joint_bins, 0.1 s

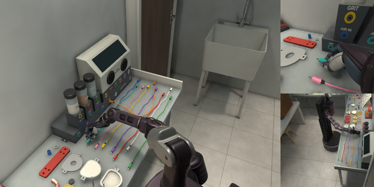R joints 65 31 -65 42 110 -50 -10, 657 -155 34, -13 58 -81, 98 22 -1, 2, tips 15 29 103, 13 50 104, 6 38 53, -8 35 47, -18 34 43. Torso joints 664. Base. Camera -97 304 1012, 51 -60 -62, -76 -65 0

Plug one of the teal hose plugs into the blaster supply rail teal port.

131 137 119 146 120 140 156 0 128 128 128 128 128 128 128 128 128 128 128 128 128 128 128 128 128 128 128
